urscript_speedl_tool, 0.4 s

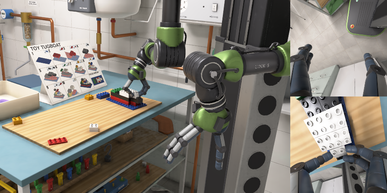R -21 467 1356, 0 100 -1, 84 1 55, 22, tips 0 -20 128, 12 22 130, -12 16 128. L 144 390 662, -27 96 -8, 92 28 27, 126, tips 0 75 145, 12 -74 147, -12 -74 147. Base. Camera 529, 2 32 95, 100 -5 0

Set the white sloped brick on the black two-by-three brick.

speedl(in_tool([0.003, 0.001, -0.015, 0.00, 0.00, 0.00]), a=5) # right
rq_move(195) # right
set_thumb([0.000, -0.029, 0.008]) # right
set_index([0.000, 0.030, 0.008]) # right
set_middle([0.000, 0.016, 0.000]) # right
speedl(in_tool([0.001, 0.000, 0.000, 0.00, 0.00, 0.00]), a=5) # left
rq_move(0) # left
set_thumb([0.000, 0.000, 0.000]) # left
set_index([0.000, 0.000, 0.000]) # left
set_middle([0.000, 0.000, 0.000]) # left
set_base([0.000, 0.000, 0.000])
